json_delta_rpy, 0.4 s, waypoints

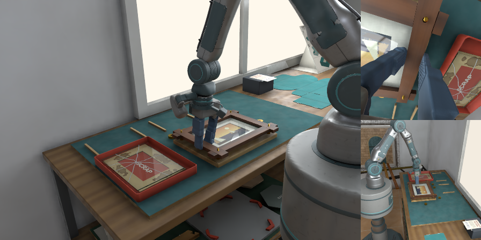R 392 228 60, 3 8 -100, -20 98 7, 29. Base. Camera -416 672 557, 83 -39 -40, -45 -89 -6

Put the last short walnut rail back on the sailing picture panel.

{"arm": {"position": {"x": -2.9, "y": 2.0, "z": -0.5}, "rotation": {"roll": 0.1, "pitch": -0.1, "yaw": -0.1}, "grip": 0.25}}
